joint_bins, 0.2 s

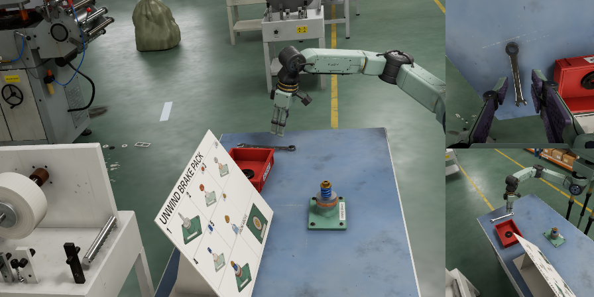R joints 63 99 -75 94 -90 94 -137, 785 -151 91, 24 -6 -97, 20 98 -1, 38. Torso joints 575. Base. Camera 452 1423 830, 29 -85 -44, -96 -26 -13

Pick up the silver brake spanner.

127 126 124 123 127 127 107 81 128 128 128 128
